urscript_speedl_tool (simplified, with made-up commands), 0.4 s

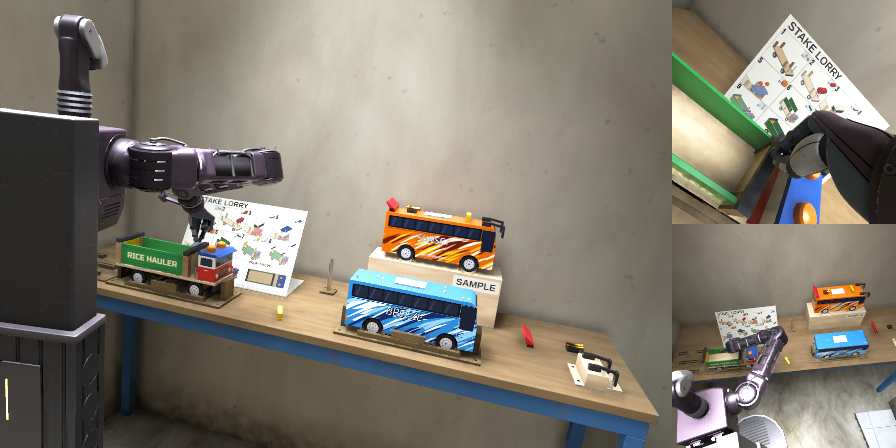R -388 398 1479, 0 100 0, 28 0 96, 0, tips 13 36 103, 21 41 105, 4 41 105, -9 35 51, -18 33 46. Base. Camera 1358, 2 20 98, 99 -11 0

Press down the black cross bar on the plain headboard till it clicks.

speedl(in_tool([-0.005, 0.059, 0.016, 0.00, 0.00, 0.00]), a=5)
rq_move(255)
set_thumb([0.000, 0.000, 0.000])
set_index([0.000, 0.000, 0.000])
set_middle([0.000, 0.000, 0.000])
set_ring([0.000, 0.000, 0.000])
set_little([0.000, 0.000, 0.000])
set_base([0.000, 0.000, 0.000])
